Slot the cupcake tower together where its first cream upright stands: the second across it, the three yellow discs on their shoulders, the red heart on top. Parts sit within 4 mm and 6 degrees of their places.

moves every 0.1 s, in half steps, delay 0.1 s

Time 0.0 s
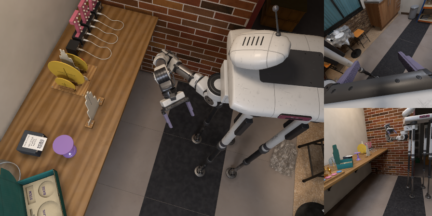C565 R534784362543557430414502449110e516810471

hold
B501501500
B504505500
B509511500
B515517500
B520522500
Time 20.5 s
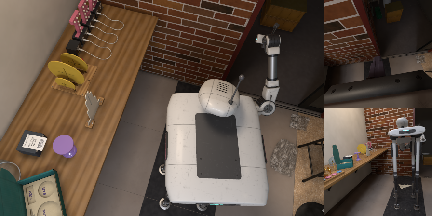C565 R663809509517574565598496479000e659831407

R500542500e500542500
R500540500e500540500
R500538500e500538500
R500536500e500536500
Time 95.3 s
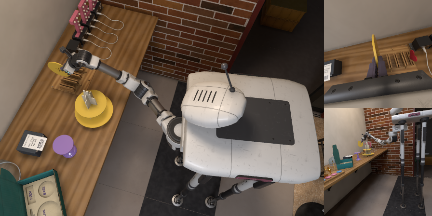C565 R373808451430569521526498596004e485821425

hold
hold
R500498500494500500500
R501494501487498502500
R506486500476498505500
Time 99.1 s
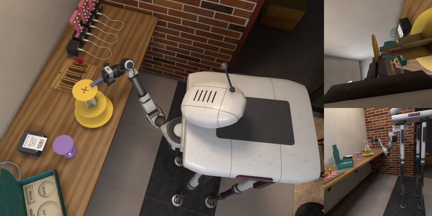C565 R417803418422500437500600501004e503868405

R497506492
R500504497
R502504507
R503504511
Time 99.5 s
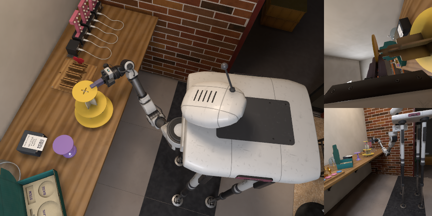C565 R417804417422500438499600501004e503868404

R503504514501500499500
R502506504
R497502492
R498504490
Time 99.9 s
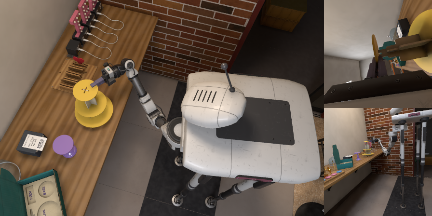C565 R417804418422500437499600501004e503868405

R499508499
R500516503
R501522501
R501524499
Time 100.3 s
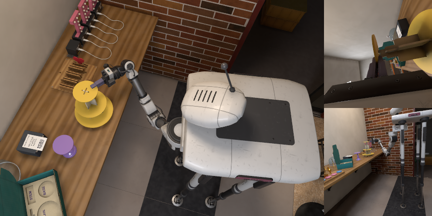C565 R417807418422500438500600501004e504870403

R500524500
R500520500
R499514501
R494508500
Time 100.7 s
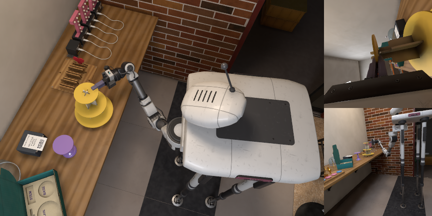C565 R417811418422500438500600501004e505871402

R490504502
R497504500
R507504498
R514504497
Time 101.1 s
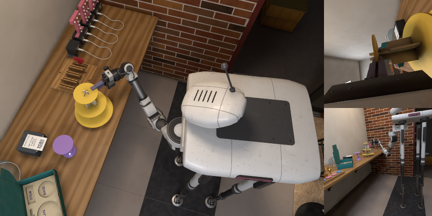C565 R416812418422500437499600501004e505871401

R511506497
R501506499
R492502503
R492504503
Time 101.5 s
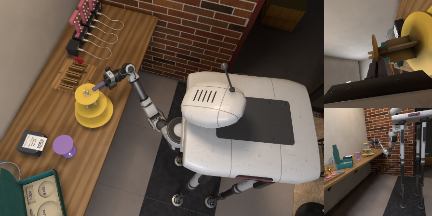C565 R417813418422500438499600501004e506872401

R499506501
hold
hold
hold
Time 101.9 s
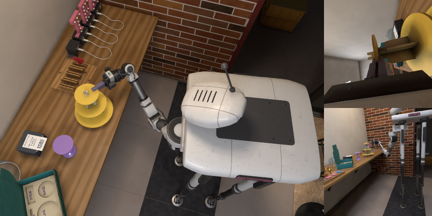C565 R417813418422500438500600501004e506872401

R501510499
R501522499
R500530500
R499530501
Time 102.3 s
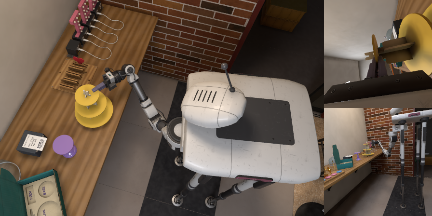C565 R417817418422500438499600501004e507874399

R500524500
R500514500500500500522
R500506500
hold
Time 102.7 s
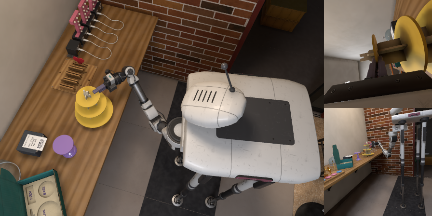C565 R417820418422500438499600501006e507875398

hold
hold
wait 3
R504500504
R513500509
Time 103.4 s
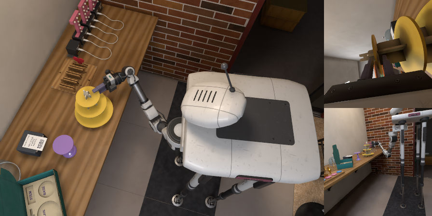C565 R417820418422500438499600501026e507875398

R526500522
R536500528504500498500
R538504535513502498500
R530506536521502498500e502488521
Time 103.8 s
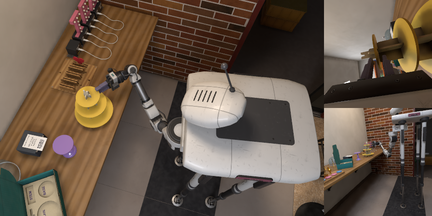C565 R421821422422501438500600502026e509874399

R517510538530504495500
R504514539537504493500
R495518547539506493500
R488522554541506494500
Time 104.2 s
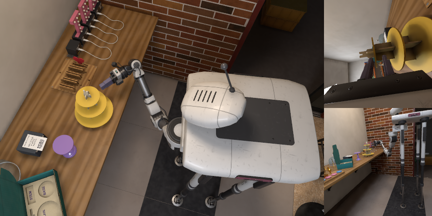C565 R425823431420518442504597525026e509869406

R481524562541506494500
R475526567541504492500
R471528575539506493500
R467530579541506494500
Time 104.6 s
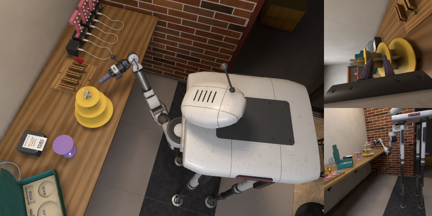C565 R421828443420536453509586551026e508862413

R463532583541506494500
R459532585541506494500
R456532588541506494500
R455534589541506494500
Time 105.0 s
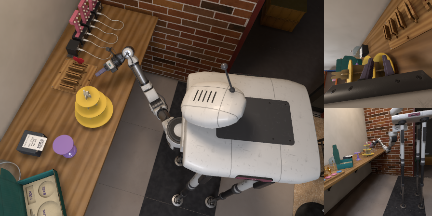C565 R414833458420549466513571570026e507856418

R454534588542506493500
R452534587541508494500
R453534582541508494500
R453536579541506494500
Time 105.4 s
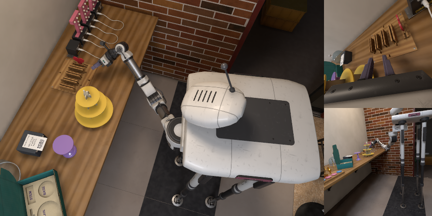C565 R404841478421560487519544588026e502844424

R454534572541506494500
R454534564541506494500
R457532552541506494500
R462528544537506496500
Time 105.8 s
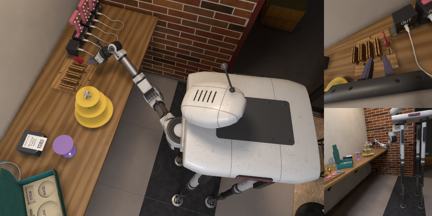C565 R395848493424565507524517596026e497839425

R470522529528506496500e480502489
R479514516518504498500
R489506506511502500500
hold
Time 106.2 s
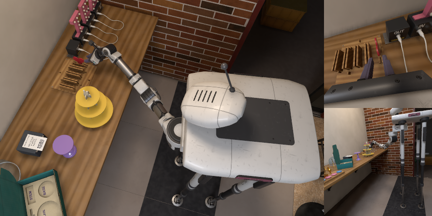C565 R390851498426564521527499596026e495839424

hold
R500500500
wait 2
R493506502
R485514505
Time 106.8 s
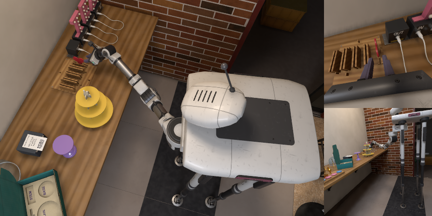C565 R390851498426563522527498596026e494839424

R472522507
R466530510497500500500
R462532511
R465532511
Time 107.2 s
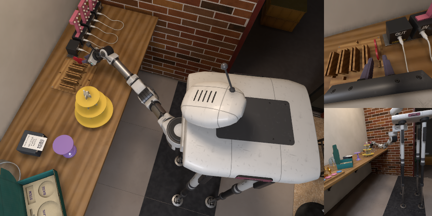C565 R384856500426564521527499596026e488833423

R471524508
R479516505501500501474
R489508503
R496506502
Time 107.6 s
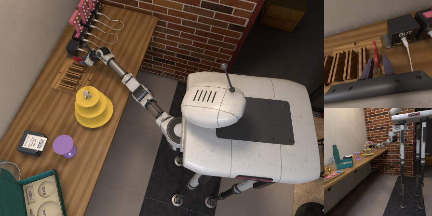C565 R379860502426563521527499596026e483827422

R499502501
hold
hold
hold
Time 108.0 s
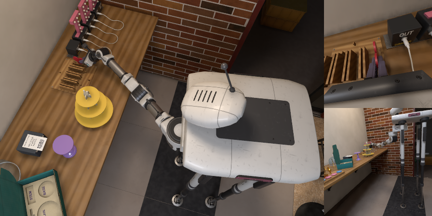C565 R378861502425563521527499596004e482827422

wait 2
R500496500
R500490500
R500478500
R500466500
R503448500
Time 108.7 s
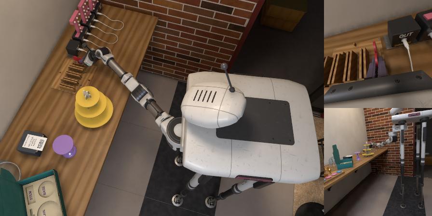C565 R378858502425563521527499596004e483826422

R504432498
R507422498
R508416497
R511416497
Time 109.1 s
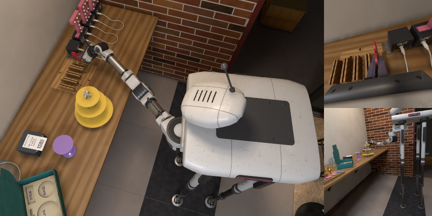C565 R379847501425563521527499596004e484824424

R513420495
R511440497
R507458498
R504482498
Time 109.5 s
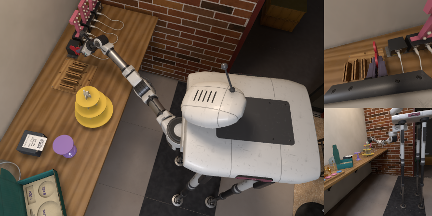C565 R381831500425563521527499596004e486820426

hold
R500500500
hold
hold
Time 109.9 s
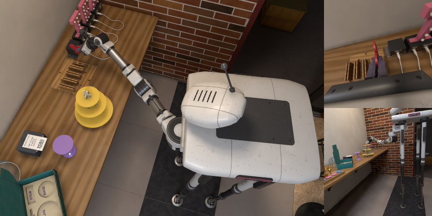C565 R382829500425563521527499596004e487819427

hold
R506494497500496497500
R511486491500488497500
R523474481500478494500
R533466471498472493500e507482510
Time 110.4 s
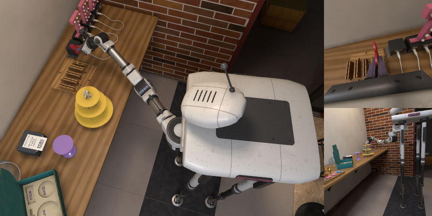C565 R383827499425564517522499598004e487817427

R544456456495466490500e512482508
R549454447495464490500
R553452443497462489500
R552452442495462490500
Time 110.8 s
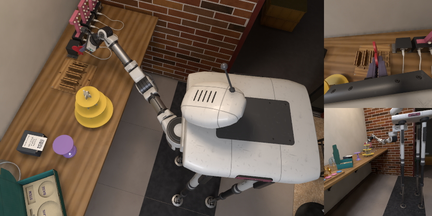C565 R392819490428569499499500600004e491814430

R549452439494460489500
R547454440493462490500
R546454439493462490500
R545458440494462492500
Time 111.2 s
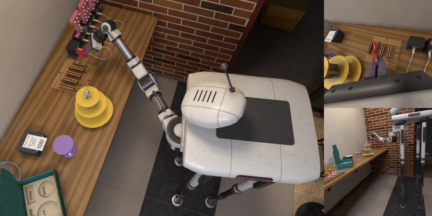C565 R402810478436574479473504596004e493809431

R542458438493460493500
R540460436493460493500e507466504
R537460436491462495500e516464509
R537462436491462495500
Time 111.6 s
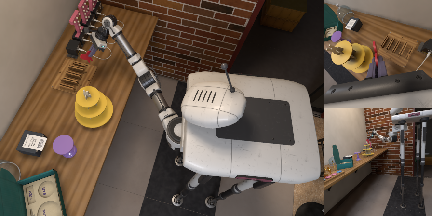C565 R411802466448576460449510585004e494803432

R535464437490462496500
R527464435491460497500
R526464437492462500500
R523464437490462502500
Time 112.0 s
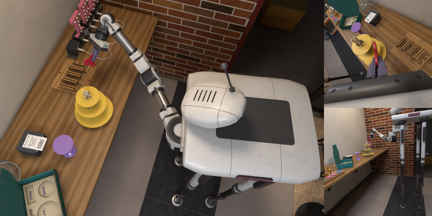C565 R417795453463574444428516568004e498795434

R518466437490462502500e521436498
R511466436492462503500e510434493
R500464432492464506500e498448487
R490468428492466512500e491464489
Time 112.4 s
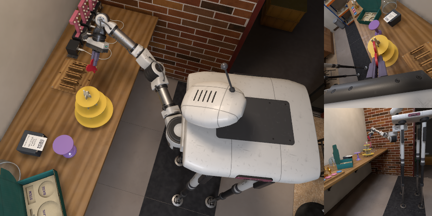C565 R421788440479570432413518546004e500783433

R475476424493470516500e487482491
R465488421496476519500
R462502426499484518500
R467518439502494518500
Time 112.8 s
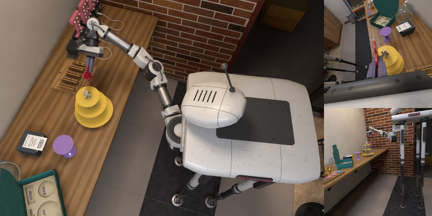C565 R416784426486566426405511529004e499781431

R476526458500500514500
R485528472500502511500
R491522486
R496514493
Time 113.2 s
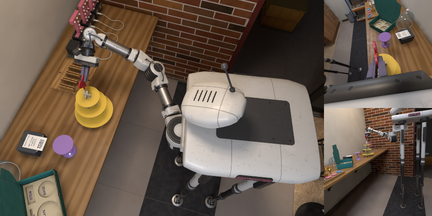C565 R411789416481565426403501526004e502787434

R499508499
hold
hold
hold
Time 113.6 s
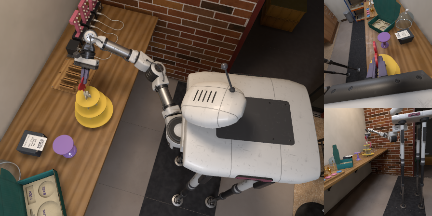C565 R411791416480565426404501526004e502788434

R500502500501500501500
R500506500
R500512500
R500516500
R500520500
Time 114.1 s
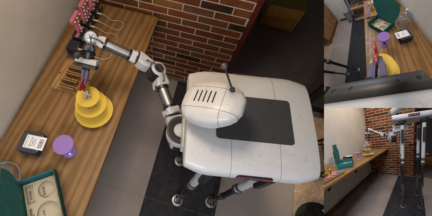C565 R411792416480565427404500526004e502789434

R500520500
R500520500
R500520500
R500520500
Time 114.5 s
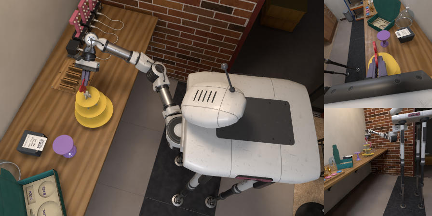C565 R411796416480565427404500526004e503791435

R500520500
R500518500
R500518500
R500514500
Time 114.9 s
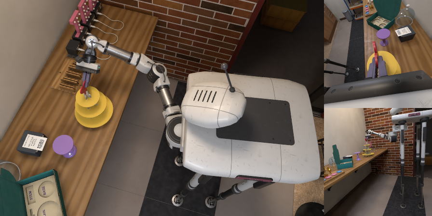C565 R411800416480565427403500526004e504794436

R500508500
hold
R500502500
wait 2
R500502500501502499536
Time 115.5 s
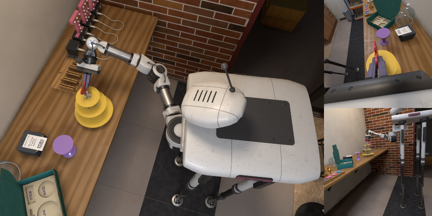C565 R411802416480565427404500526004e504795436

hold
hold
hold
hold
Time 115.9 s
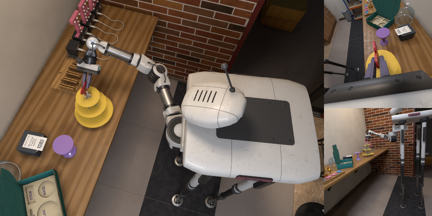C565 R411802416479565427404500527018e505795436

hold
hold
hold
R500498503500500500520
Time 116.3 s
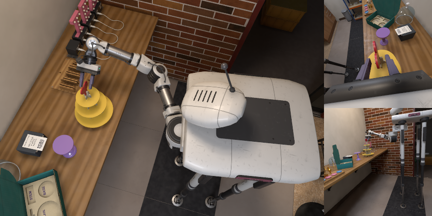C565 R411802416480565427404500527040e505795436

R502492507
R505484518499500501540
R510472531499500501540
R521464536500500500540
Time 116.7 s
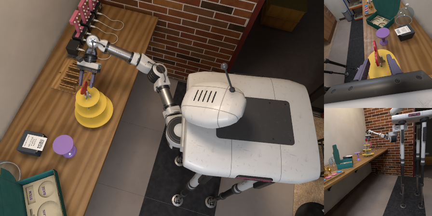C565 R412799419479565427404500527063e504793436

R535458536500498500540
R552460527500500500533
R566464515
R565472503e563490512
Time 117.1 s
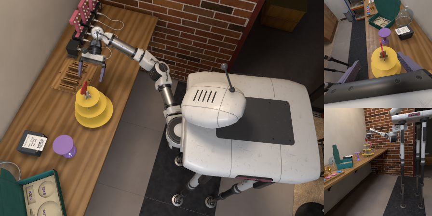C565 R421791424479565427404500527110e510790437

R551480498
R530490498
R511496500500498500500
hold
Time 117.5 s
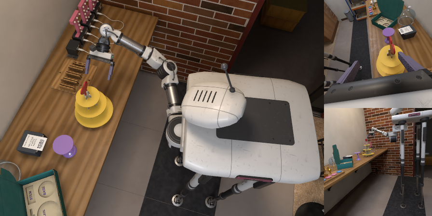C565 R428788424479565427404500527110e517789438

hold
hold
hold
hold
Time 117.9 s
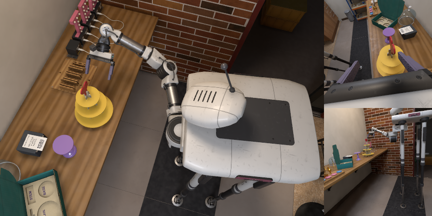C565 R428788424480565427404500527110e517789438

hold
hold
hold
hold
